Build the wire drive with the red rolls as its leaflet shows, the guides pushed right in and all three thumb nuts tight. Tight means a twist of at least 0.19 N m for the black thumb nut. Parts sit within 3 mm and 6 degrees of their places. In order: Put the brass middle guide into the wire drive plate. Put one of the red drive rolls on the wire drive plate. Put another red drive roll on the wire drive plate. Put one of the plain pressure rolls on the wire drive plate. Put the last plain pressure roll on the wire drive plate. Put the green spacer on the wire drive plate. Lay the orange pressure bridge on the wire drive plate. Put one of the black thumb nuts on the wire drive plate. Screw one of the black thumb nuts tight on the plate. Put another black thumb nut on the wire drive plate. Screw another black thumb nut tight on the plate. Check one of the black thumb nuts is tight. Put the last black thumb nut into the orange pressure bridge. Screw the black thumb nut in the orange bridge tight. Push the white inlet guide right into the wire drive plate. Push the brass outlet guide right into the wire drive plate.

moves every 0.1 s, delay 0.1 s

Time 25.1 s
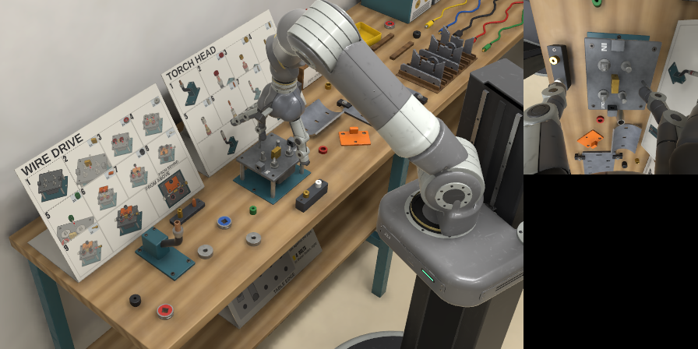C542 R518803621496600503423495564117t500414679i530625657m500555685r470625657e533675541

Rt500497498m500553484
Rt500498499m500558480
Rm500563476
R491496504t500508500m500527491
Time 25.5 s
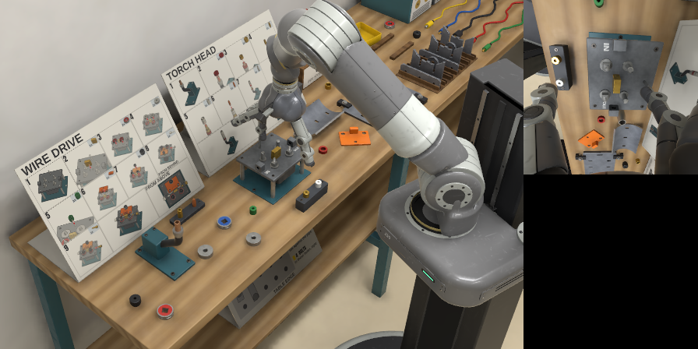C542 R518803621496600503423495564127t500408676i530625657m500558685r470625657e533675541

R487487499501498501500t500512500m500518492
R479478488501495501500t500511500m500516492
R480476470500492500500t500514499m500496497e513486473
R479473460500489500500t500514499m500490499e517484469
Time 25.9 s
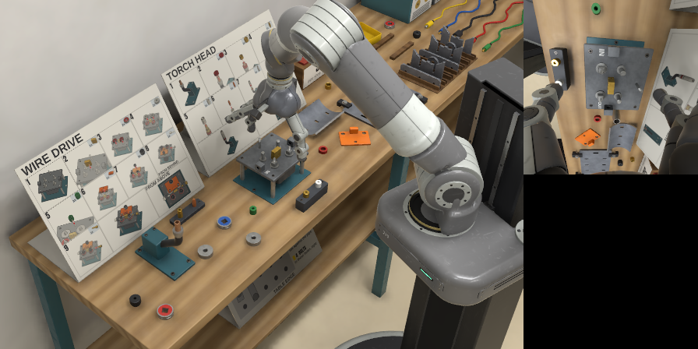C542 R514798619496600503421495561135t500418676i530625657m500576679r470625657e536672537

R476473458499488499500t500512500m500488500e520484470
R475474458499488499500t500507500m500488500e522486473
R475473458499488499500t500505500m500487500
R476472457499488499500t500505500m500488500
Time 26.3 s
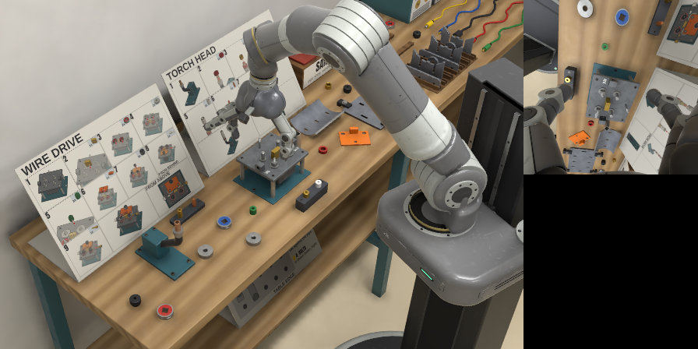C542 R504786601496600502411495546109t500431676i530625657m500564678r470625657e545665524

R475473457499488499500t500507500m500488500
R474475456499487499500t500508500m500488496
R473477455500487499500t500509500m500488492e514495485
R473485454500487499500t500510500m500487485e507499484
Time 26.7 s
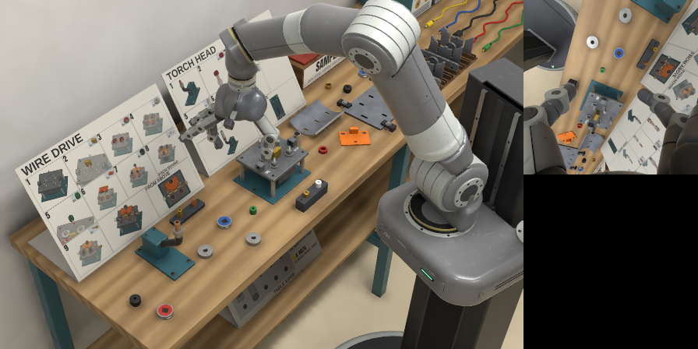C542 R493774581496600501404496528088t500437676i530625657m500549677r470625657e556660516

R472498453499486499500t500510500m500488486e499504486
R472511454499486499500t500509500m500496493
R474522456499487499500t500511493m500497496
R476528458499488499500t500512488
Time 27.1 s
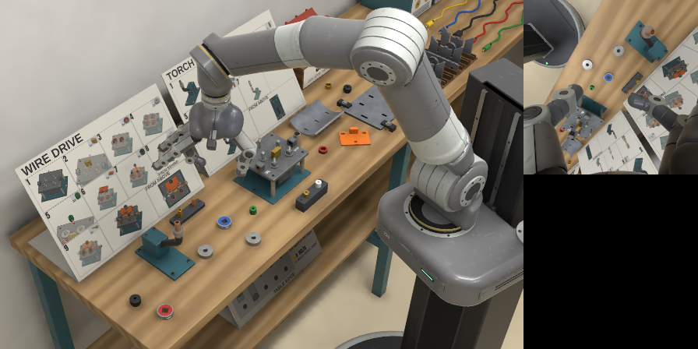C542 R481772560498600501400498508063t500448676i530625657m500534662r470625657e556661509

R477531459500488500500t500512484
R476533460500488500500t500510489m500499499
R477533460499488500500t500504499i500497502m500494498r500497502e479519483
R476533460499488501500t500496503i500500499m500501500r500500499e480521483
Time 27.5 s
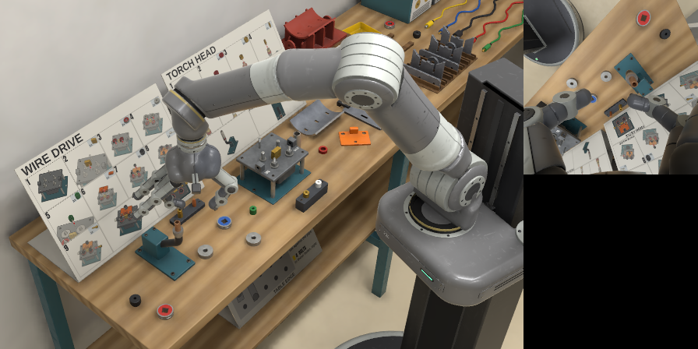C542 R470785542500600501401500489046t500463662i530625657m500533660r470625657e547668502

R477533460500488501500t500499498i500501499m500501500r500501499
R478534462500488500500t500501495m500503501
R478536463499489500500t500502499i500500501m500497499r500500501
R480540469499491501500t500504501i500494505m500490497r500494505
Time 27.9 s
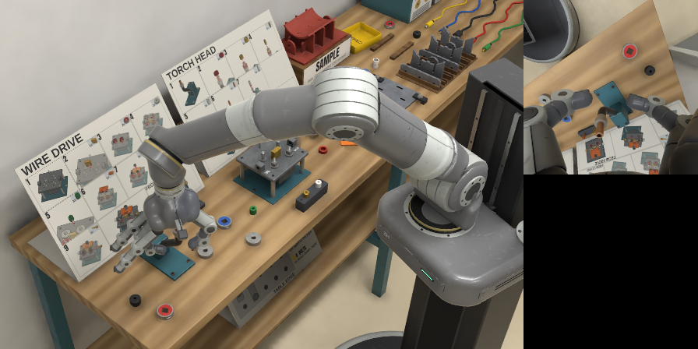C542 R461800524501600500405501470045t500463660i530625656m500532660r470625656e538678494

R485543476500492501500t500499500i500499500m500499500r500499500
R491541485500495501500t500501498i500501499m500504502r500501499
R496535494m500506502e487520495
R499524500e492512497
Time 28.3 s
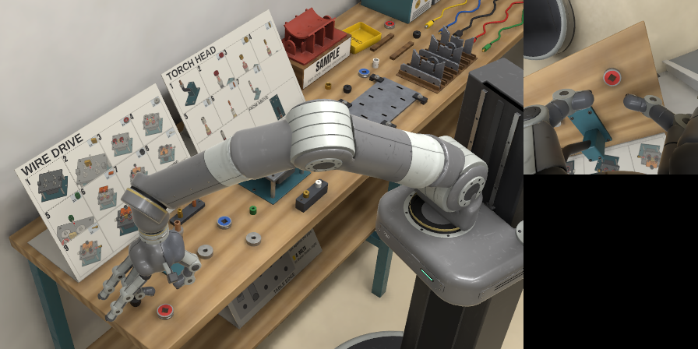C542 R454818512501600501409502459041t500465659i530623658m500529659r470623658e530690490

R500510502e497504500
R500501501
hold
hold
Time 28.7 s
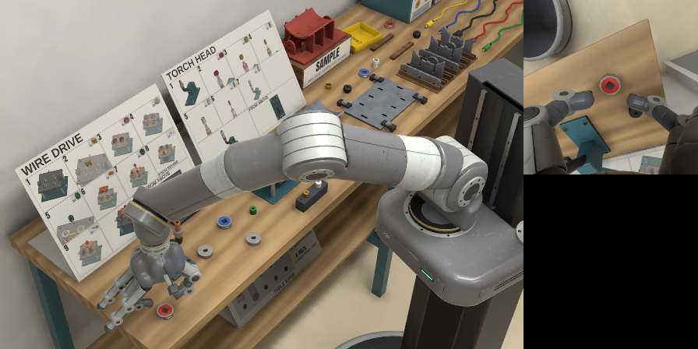C542 R454824512500600500409501459043t500465658i530625657m500532660r470625657e527694489

R500511500
R500522500
R500523501
R500516500
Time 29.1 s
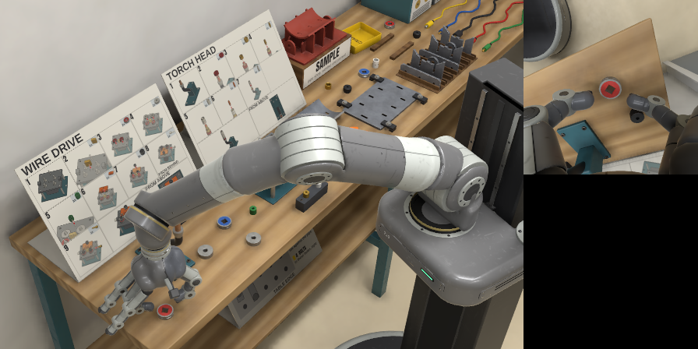C542 R454829512500600500409500459043t500465658i530625657m500532660r470625657e526697489

R500508501
hold
hold
hold
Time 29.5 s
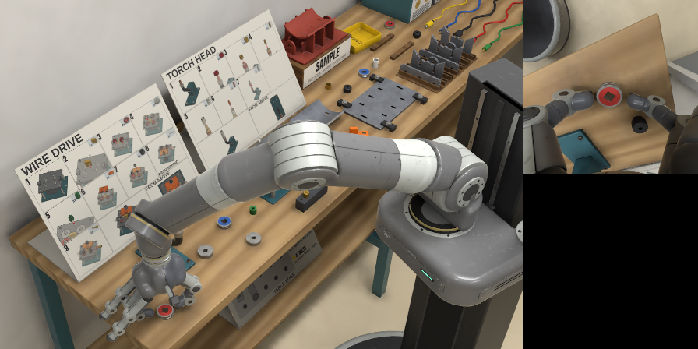C542 R453834512500600500409500459043t500465658i530625657m500532660r470625657e524699489

hold
Rt500506500m500496500
Rt500507500m500495500
Rm500495500
Rt500504500m500495500
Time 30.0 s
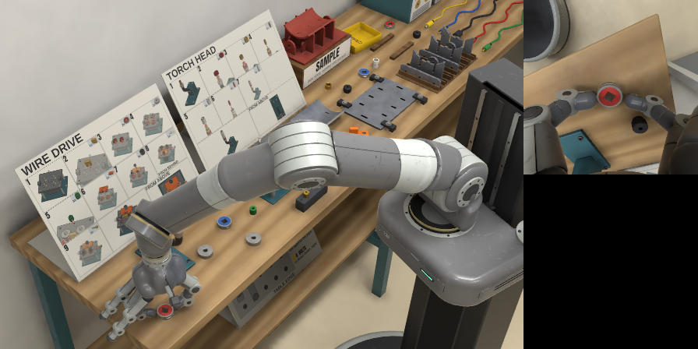C542 R454834512500600500409500459035t500470658i530625657m500529660r470625657e524699489

Rt500498500m500495500
Rm500495500
Rt500499499m500499499
Rt500503498i500496503m500496498r500496503
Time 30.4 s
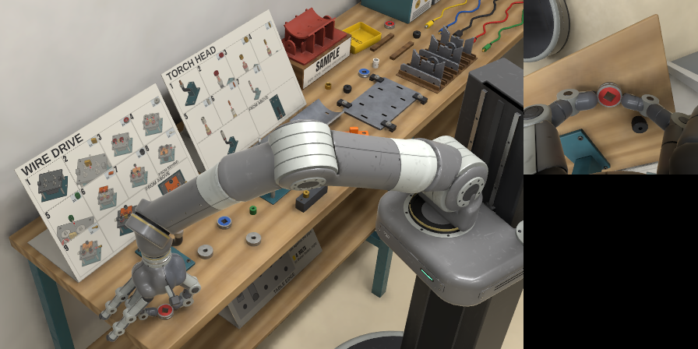C542 R454834512500600500409500459031t500470658i530625657m500524660r470625657e524699489

Ri500493506r500493506
R500497500t500504499i500493506m500496499r500493506
R500494500i500494505r500494505
R500490500t500504499i500493505m500495498r500493505
